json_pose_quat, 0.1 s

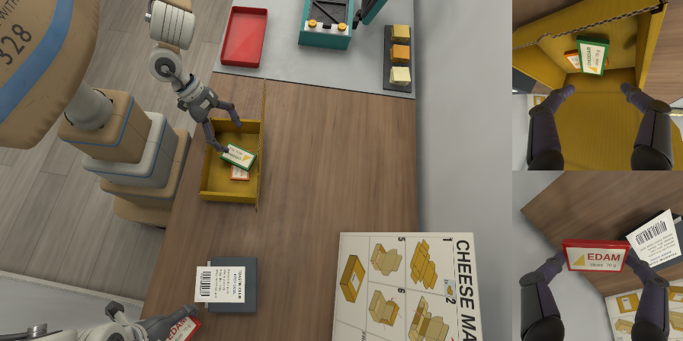R 410 -519 130, 15 -10 -98, 55 84 0, 89, tips 0 -56 146, 0 50 147. L 446 -54 104, 54 -26 -80, 23 96 -15, 71, tips 0 44 146, 0 -44 147. Base. Camera 567 -358 724, -6 33 -94, 99 13 -2
{"right": {"position": [0.410, -0.519, 0.130], "rotation": [0.088, 0.285, 0.954, -0.027], "gripper": 0.089, "thumb": [0.000, -0.056, 0.146], "index": [0.000, 0.050, 0.147]}, "left": {"position": [0.446, -0.054, 0.104], "rotation": [0.299, 0.088, 0.944, -0.110], "gripper": 0.071, "thumb": [0.000, 0.044, 0.146], "index": [0.000, -0.044, 0.147]}, "base": [0.000, 0.000, 0.000]}

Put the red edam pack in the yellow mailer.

{"right": {"position": [0.416, -0.462, 0.135], "rotation": [0.085, 0.236, 0.968, -0.019], "gripper": 0.074, "thumb": [0.000, -0.046, 0.147], "index": [0.000, 0.035, 0.147]}, "left": {"position": [0.437, -0.019, 0.116], "rotation": [0.220, -0.013, 0.961, -0.167], "gripper": 0.070, "index": [0.000, -0.043, 0.147]}}
